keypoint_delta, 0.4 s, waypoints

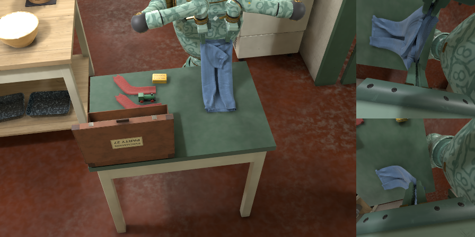R 102 1284 1586, 10 100 1, -7 0 100, 7. L 228 1284 1595, -10 99 0, -7 -1 100, 3. Base. Camera 1542, -1 77 64, 100 2 0

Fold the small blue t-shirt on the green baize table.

R499499503501500495500500504 L500499502501500496501500505 B500500500
